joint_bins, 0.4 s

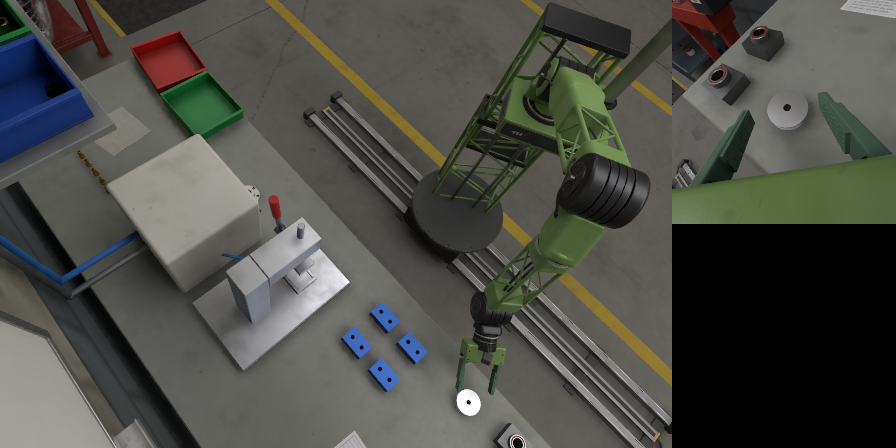R joints 3 61 108 159 44 5, 1014 17 72, 80 21 -57, 26 -97 0, 85. Torso joints 856. Base. Camera 1306 -458 1354, -44 -5 -90, -34 93 11

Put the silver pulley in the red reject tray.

128 129 127 125 127 129 208 128 128 128 128
